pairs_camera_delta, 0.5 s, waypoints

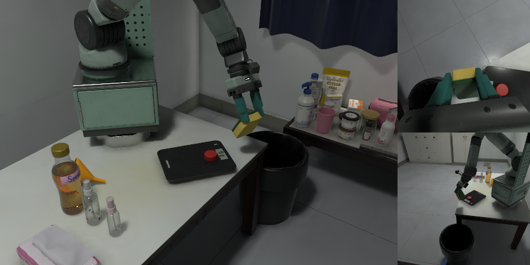R 160 -51 1086, 29 95 10, -82 30 -49, 47. Camera 1099, -1 -85 -52

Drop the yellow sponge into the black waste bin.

position x=+103 y=-32 z=+64 rotation rx=-3.9 ry=-6.3 rz=-8.1 grip=-6
